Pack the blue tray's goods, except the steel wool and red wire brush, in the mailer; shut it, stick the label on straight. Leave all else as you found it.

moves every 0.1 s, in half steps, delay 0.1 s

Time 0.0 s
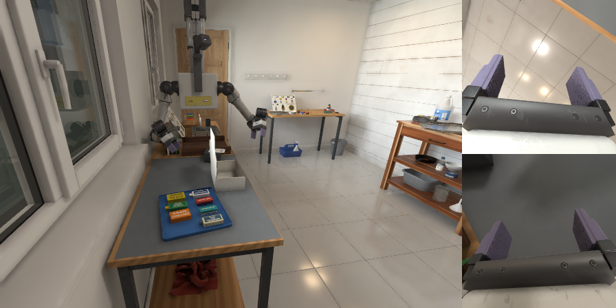C520 R415620586560579489496489401094e359619660 L549606621485583447448539576094e552604719

hold
R500498500 L500498500
R500492500e500492500 L500492500e500492500
R500482500e500482500 L500482500e500480500
R500472500e500470500 L500472500e500470500
R500466500e499464502 L500464500e499464502
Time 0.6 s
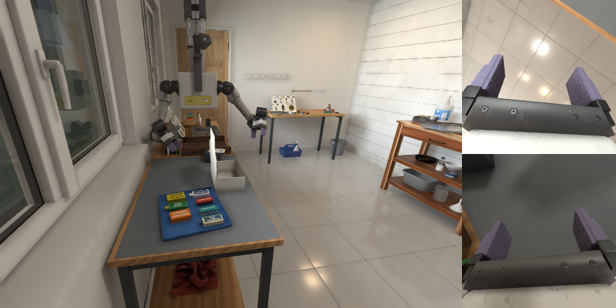C520 R415617586560579489496489401094e359615660 L549604621485583447448539576094e552600719

R500458500e500458500 L500458500e500458500
R500450500e499456497 L500450500e501456498
R500446500e501456496 L500446500e503454495
R500452500e499456497 L500450500e502456497
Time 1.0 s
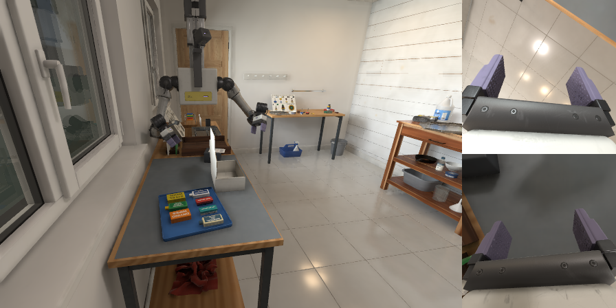C520 R415609586560579489496489401094e359608659 L549596621485583447448539576094e553593719

R500456500e500458500 L500456500e500456500
R500458500e500458500 L500460500e500458500
R500458500e500458500 L500458500e500458500
R500460500e500458500 L500460500e500458500
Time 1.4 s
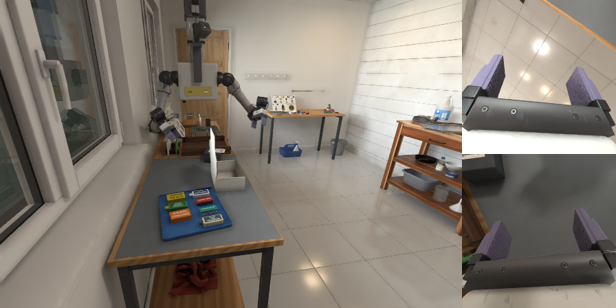C520 R415599586560579489496489401094e359599659 L549586621485583447448539576094e553584718

R500458500e500458500 L500456500e500458500
R500458500e500458500 L500458500e500458500
R500460500e500458500 L501460498e500458500
R500458500e500458500 L500458500e500458500
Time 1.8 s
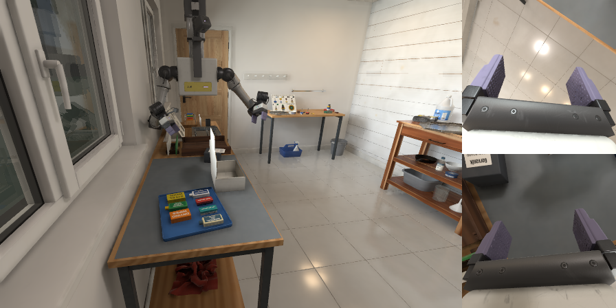C520 R415590586560579489496489401094e359591659 L549577621485583447448539576094e553575718

R500458500e500458500 L500458500e500458500
R500458500e500458500 L500458500e500458500
R500462500e502458501 L500462500e499458502
R500458500e500458500 L500458500e500458500
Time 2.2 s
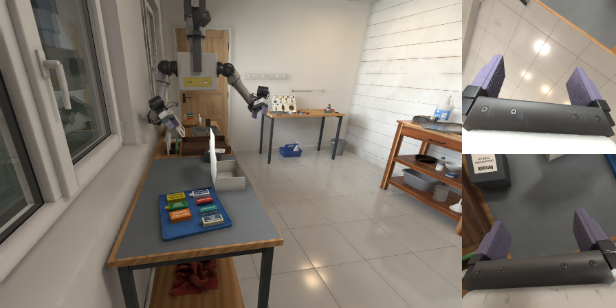C520 R415581586560579489496489401094e359582659 L549568621485583447448539576094e553567718

R500458500e500458500 L500458500e500458500
R500458500e500458500 L500458500e500458500
R500458500e500458500 L500458500e500458500
R500458500e500458500 L500458500e500458500
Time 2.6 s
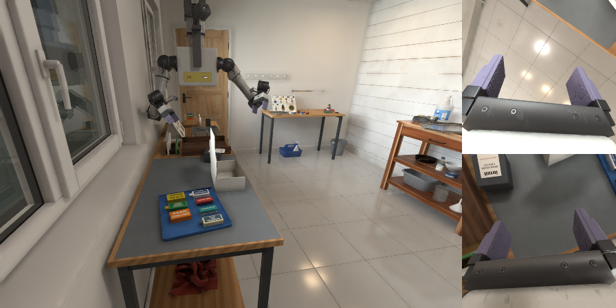C520 R415573586560579489496489401094e359573659 L549559621485583447448539576094e553558718

R500458500e500458500 L500458500e500458500
R500458500e500458500 L500458500e500458500
R500458500e500458500 L500458500e500458500
R500458500e500458500 L500458500e500458500
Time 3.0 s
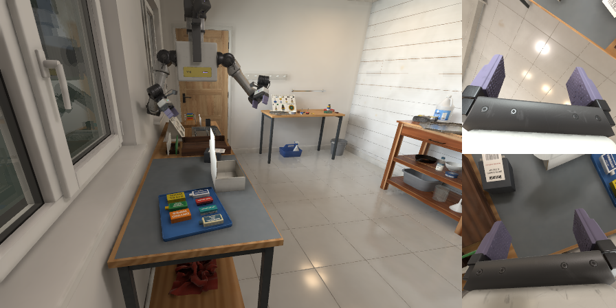C520 R415563586560579489496489401094e359562659 L549549621485583447448539576094e553547718

R500460500e500458500 L500460500e500458500
R500460500e500458500 L500460500e499458502
R500464500e501458503 L500464500e497460501
R500470500e501460506 L500470500e495462504
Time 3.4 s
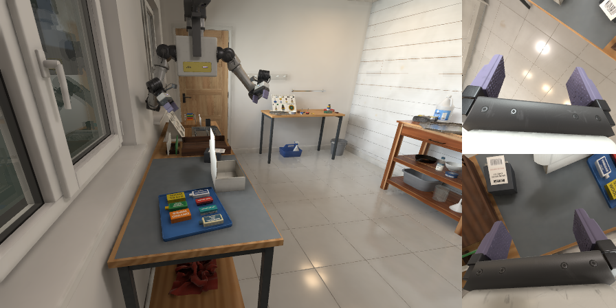C520 R415555586560579489496489401094e359555659 L549542621485583447448539576094e553540719

R500480500e499470504 L500480500e496472502
R500490500e499486502 L500490500e499486502
hold
hold
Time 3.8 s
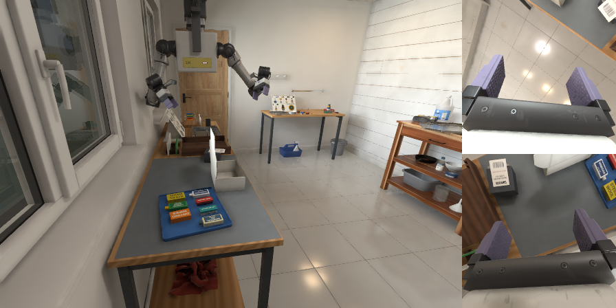C520 R415551586560579489496489401094e359549660 L549537621485583447448539576094e552534719

hold
hold
hold
L483506532503512499460
L466518564507526497460
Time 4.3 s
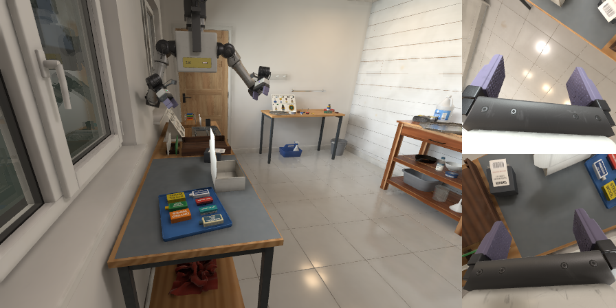C520 R415551586560579489496489401094e359549660 L549537621484583447448539576094e552534719

L455540583508532498460
L453558582508532498460
L453568582508532498468
L456570582508532498500
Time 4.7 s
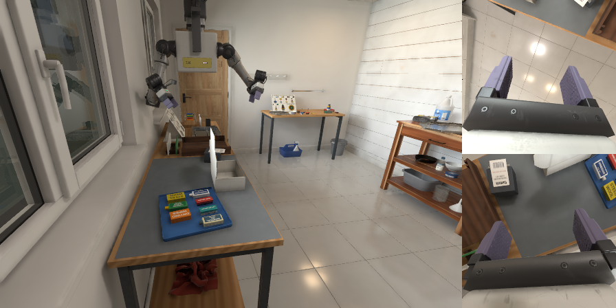C520 R415550586560579489496489401094e359549660 L538549640474587458470534589064e549532738

L456570582508532498500
L456572579509532497500
L456578567509532497500
L459580552508530498500
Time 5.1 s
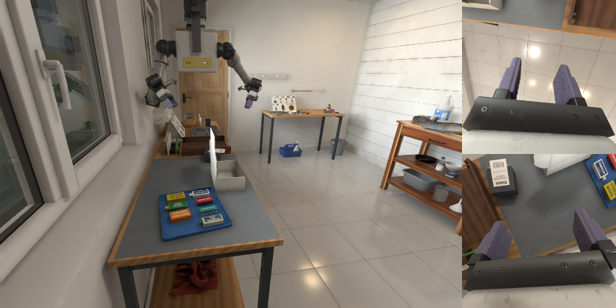C520 R415550586560579489496489401094e359549660 L530562655468589469489529595050e546530749

L472552530506520499500
hold
L502500501
hold
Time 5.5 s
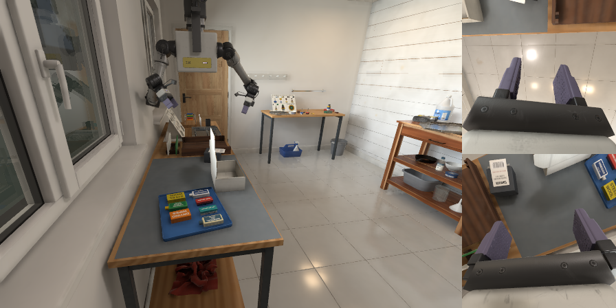C520 R415550586560579489496489401094e359549660 L526571660465591476501526596050e544529753

hold
B501500501
B504500503
B507500506
B510500508
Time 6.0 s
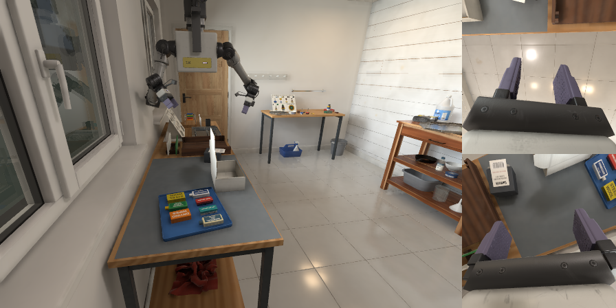C520 R415551586560579489496489401094e360549659 L526571660465591476500526597050e544529753

B513500510
B517500512
B520499515
B522499517
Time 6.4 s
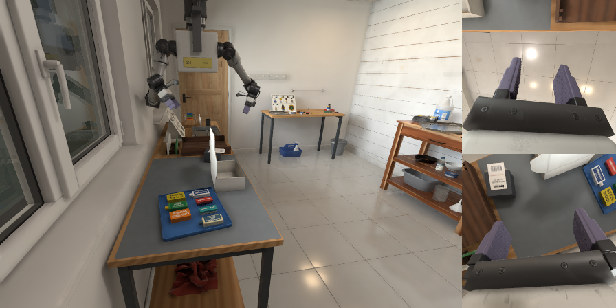C520 R421551579561579491499489401094e363549649 L529571657466591474497526596050e543529750

L498500499 B525499519
B528498521
B532498523
B535497526
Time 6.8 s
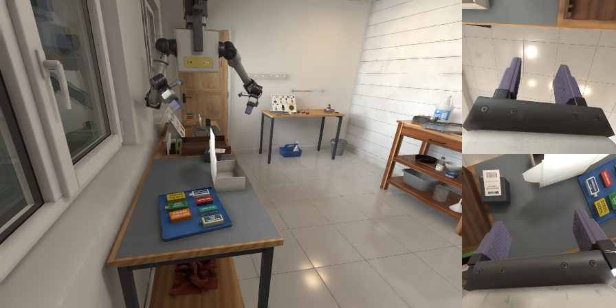C520 R428551569561579494504489401094e367549638 L533571652468591473492526596050e543529746

B538496528
B541495529
B544493531
B547492533
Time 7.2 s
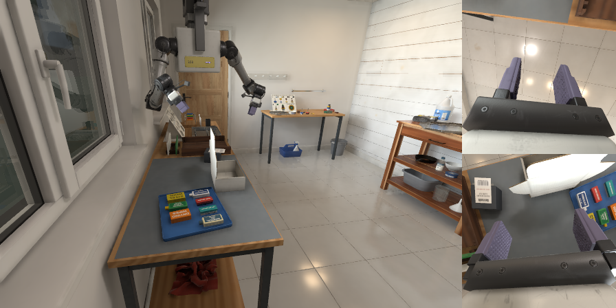C520 R441551553561579499512489401094e375549617 L539571644470591470485526595050e541529739

B550491534
B552488536
B555486537
B558484539
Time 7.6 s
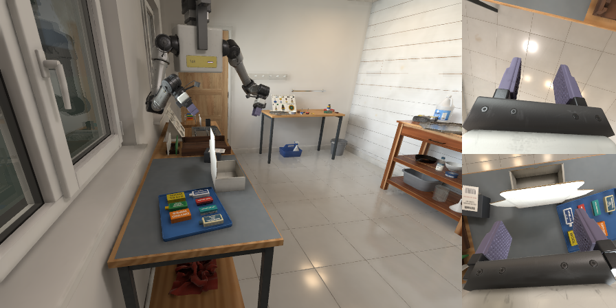C520 R458550533561579505522489403094e385549590 L546571634473591467475526593050e539529728

B560482540
B561479542
B563477543
B565474544
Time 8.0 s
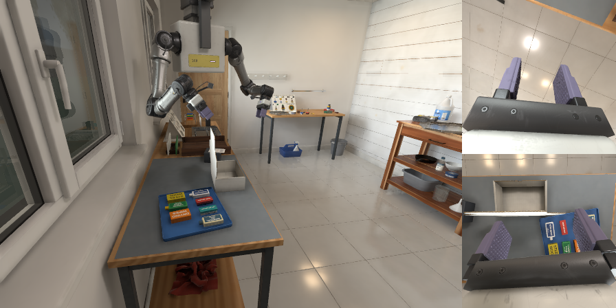C520 R477551511560579512533489406094e398549558 L553571620477591464465526590050e535529713

B565471544
B566468545
B567465546
B567462547
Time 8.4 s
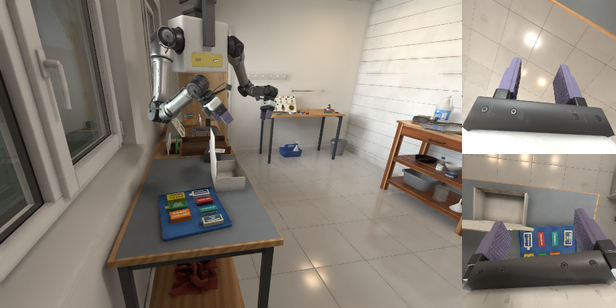C520 R498551486558579520545489411094e414549523 L559571605482591462453526584050e529529695

B566459547
B565457547
B564454547
B563452548
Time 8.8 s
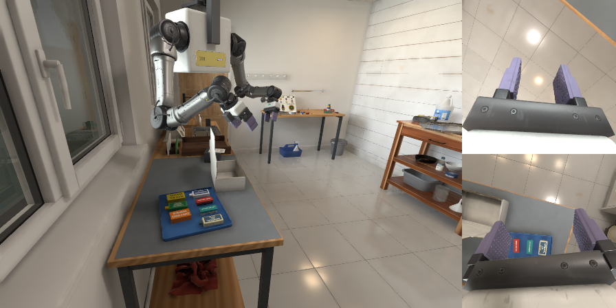C520 R520550461555579527557489418094e431549486 L564571587487591460442526577050e522529672

B562450548
B559448548
B557446547
B554445547
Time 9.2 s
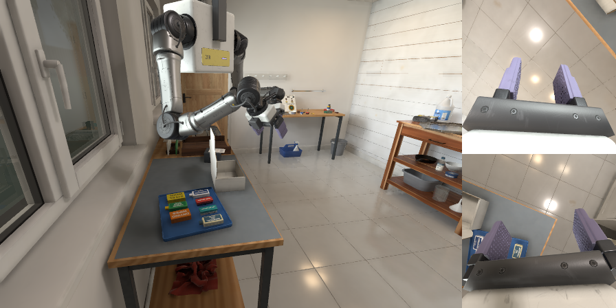C520 R542550438551579535567489427094e450549450 L567571569493591458432526568050e514529647

B552443547
B548443546
B546443545
B543443544
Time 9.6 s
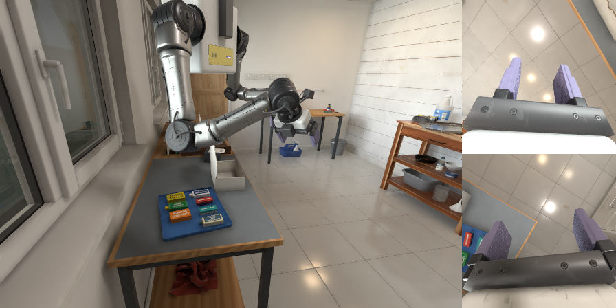C520 R560550417545579541577489437094e468549417 L568571550499591458423526558050e504529621

B540443543
B536444542
B533445542
B530446541
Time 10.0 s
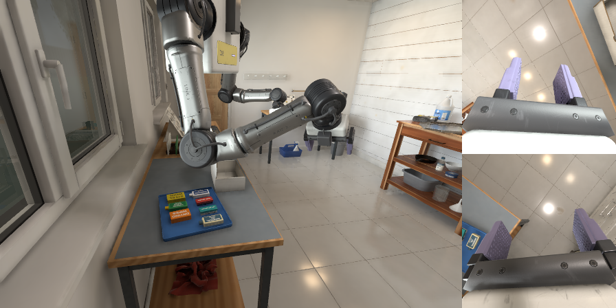C520 R577550400540579547584489447094e485549389 L567571533504591458416526548050e495529595

B527447539
B525449537
B522452535
B519454534
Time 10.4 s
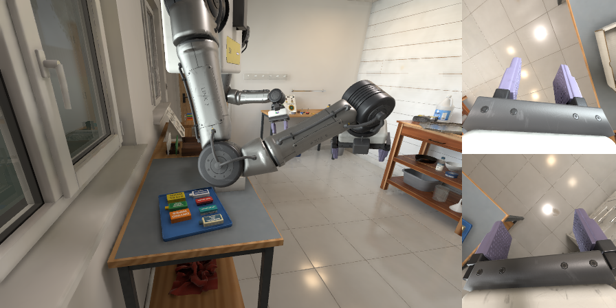C520 R589550387534579551590489457094e500549365 L565571518509591458411526538050e486529572

B517456533
B515459531
B513461529
B511464527
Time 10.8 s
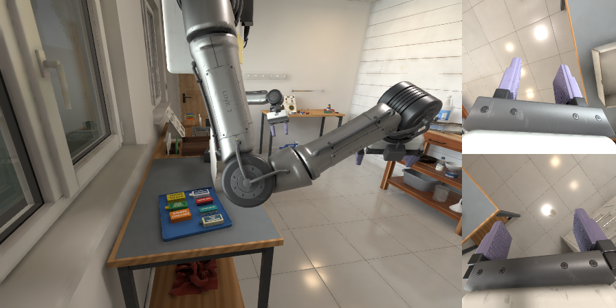C520 R599550378529579554593489466094e512549348 L562571506513591460408526530050e479529552

B510467525
B508470523
B507473521
B506476519
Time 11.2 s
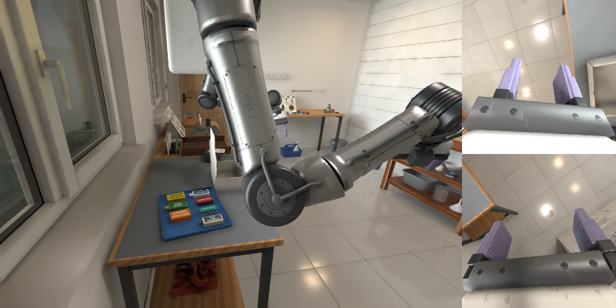C520 R606550372524579556596489474094e523549333 L559571497516591461406526522050e471529533

B504479517
B503481515
B503484512
B503487510
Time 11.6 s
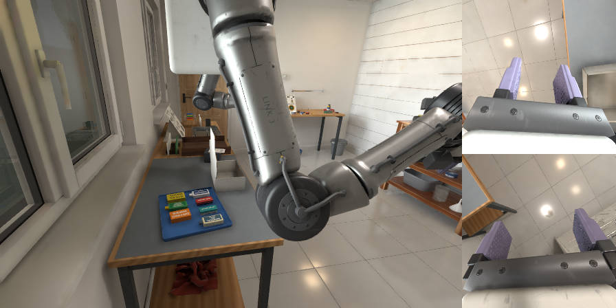C520 R609551369522579557597489478094e527549328 L557571492518591462405526518050e468529526

B502491507
B501494505
B500496503
hold
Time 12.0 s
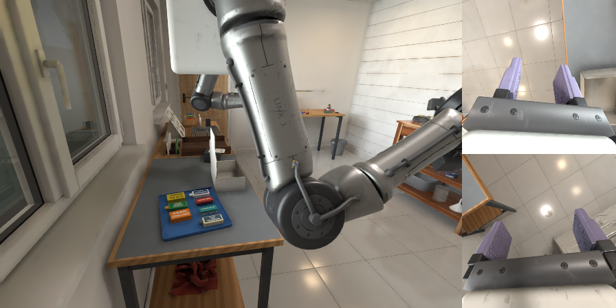C520 R611550368521579558597489480094e530549325 L556571489519591462405526516050e467529521

hold
hold
hold
hold
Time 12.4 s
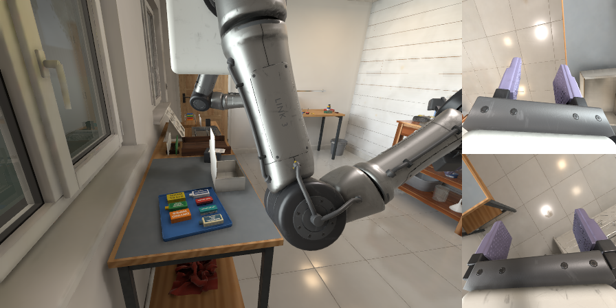C520 R612550368521579558597489480094e530549324 L556571489519591462405526515050e466529521

L466512486502512504500
L430526474503526507500
L412546469503532509500
L414560470503532507500
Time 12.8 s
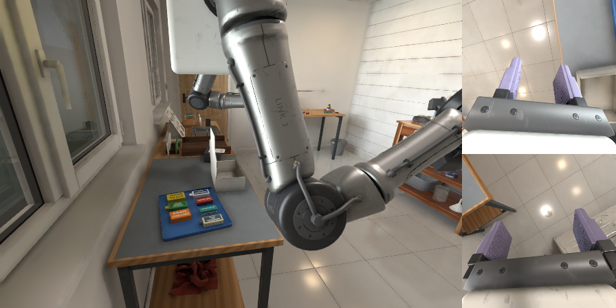C520 R611550368520579558597489480094e530549324 L546574485511592461406523527050e461526521

L417568469503532507500
L414568470503532509500
L416568471503532509500
L415568468503532509500
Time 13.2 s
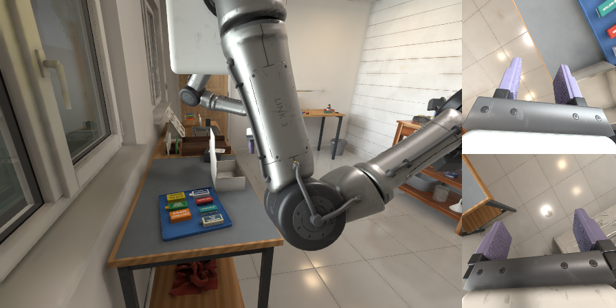C520 R612550367520579558597489480094e530549324 L531587479499593462413518546050e456523520

L414568470503532509500
L416568471504532508500
L417568472504532508500
L417568469503532509500
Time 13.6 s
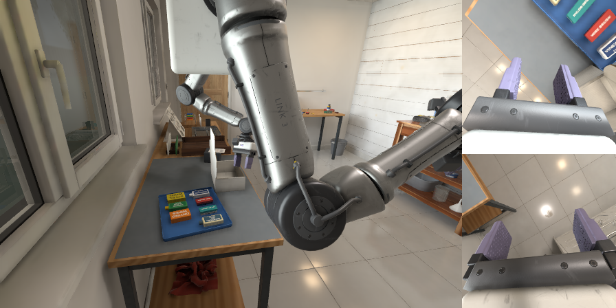C520 R612550368520579558597489480094e530549324 L513601473485593467425511565050e453523518

L418568471503532509500
L418568471504532508500
L417568472503532507500
L417570472502532508500
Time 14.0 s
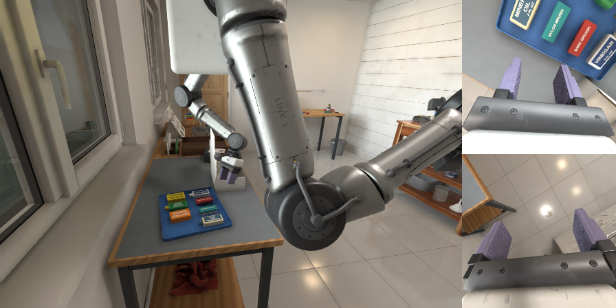C520 R612550368520579558597489480094e530549324 L496616467472592474442505581050e451526513

L423574474503532509500
L434570476504530508500
L459544486502520504500
L485516497
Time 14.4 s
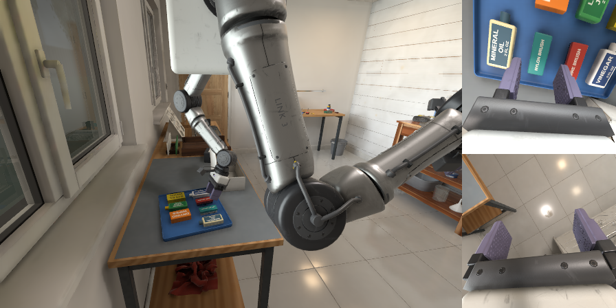C520 R612550367521579558597489480094e530549324 L480631461462591484462501593050e452532505

hold
hold
L498532499
L496562499
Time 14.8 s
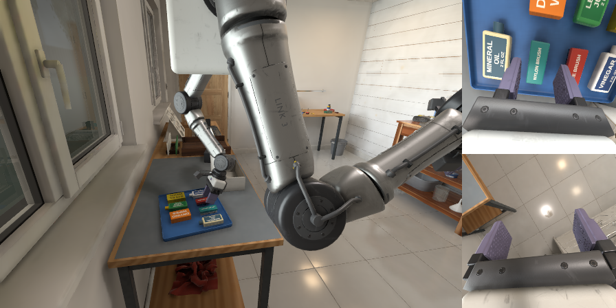C520 R612550368521579558597489480094e530549324 L478633460461591485465500594050e453532504

L495568497
L494554498
L496530499
L498510499
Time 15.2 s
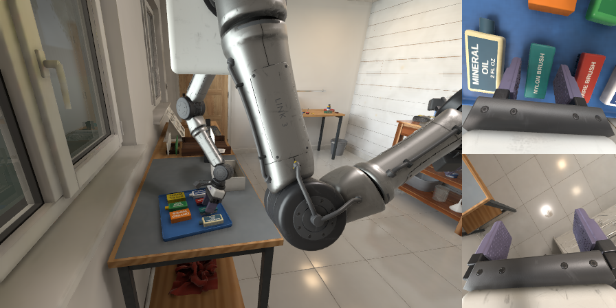C520 R612550367521579558597489480094e530549324 L476646460461591485465500594050e457538498

hold
hold
L500500500502500501481
hold
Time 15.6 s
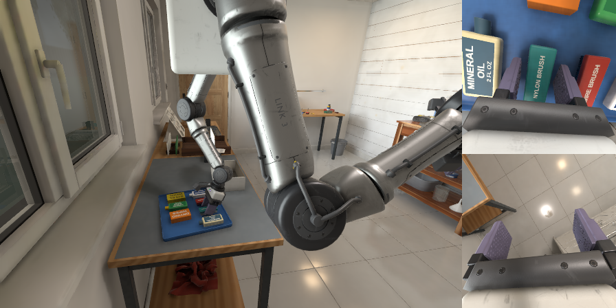C520 R612550368520579558597489480094e530549324 L476647460461591485465500594050e457539498

L500500500500500500500
hold
hold
hold
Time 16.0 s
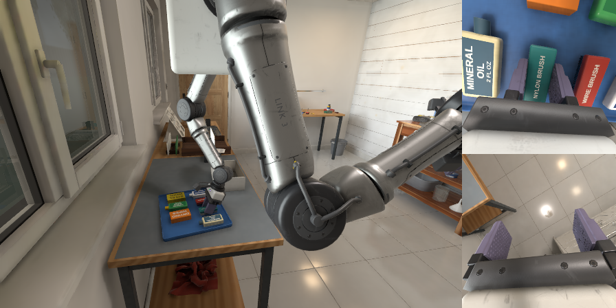C520 R612550368520579558597489480094e530549324 L476647460460591485465500594034e458539497

L505482503
L513452509500500500497
L527432524500502500497
L545426541500504500497
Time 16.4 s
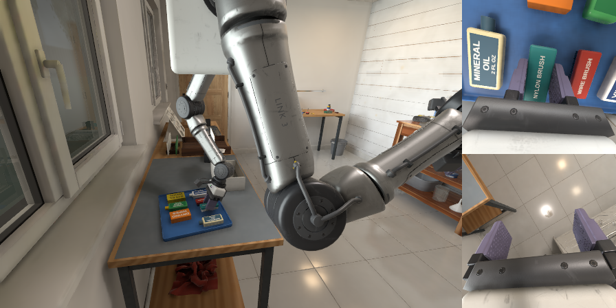C520 R612550367520579558597489480094e530549324 L478641461461591485465500594034e456537500

L561434556500504500497
L568448571500506500497
L569462579500506500497
L569470584500506500497
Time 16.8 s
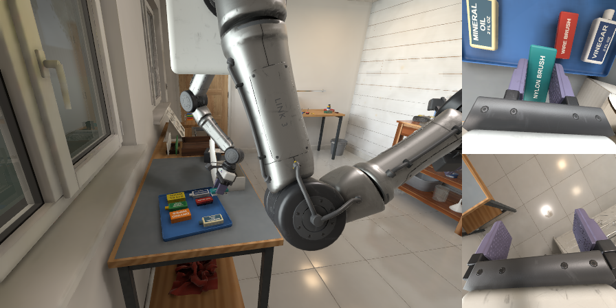C520 R612550368520579558597489480094e530549324 L490628474460591487469500595034e458531512

L560474590500506500497
L551476596500506500497
L536482603499506502497
L523486608500506500497
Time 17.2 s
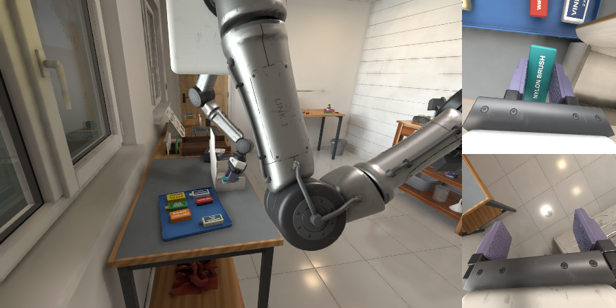C520 R612550368521579558597489480094e530549324 L502623493460591489473500596034e466526524

L512490610500506500497
L502492610500506500497
L496496611500506500497
L491498612500506500497
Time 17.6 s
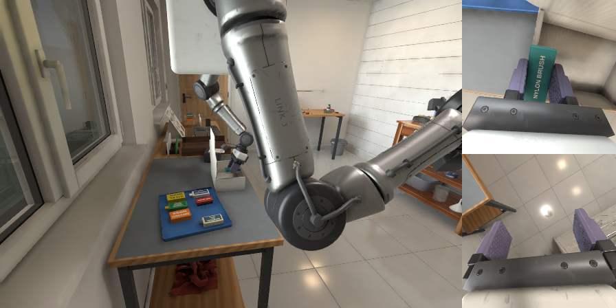C520 R612550368521579558597489480094e530549324 L504621516459591490477500597034e471518534

L482504607502506501497
L469514598503504499497
L467516572500504500497
L481508535500502500497
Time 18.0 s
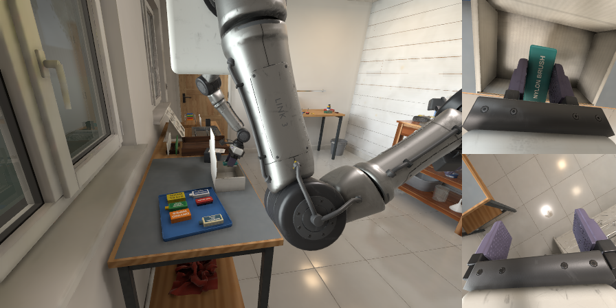C520 R612550368521579558597489480094e530549324 L499622538458591492480500598034e473513538

L499502509501500498497
L501500498500500500497
L498500499500500500497
L501500498500500500497
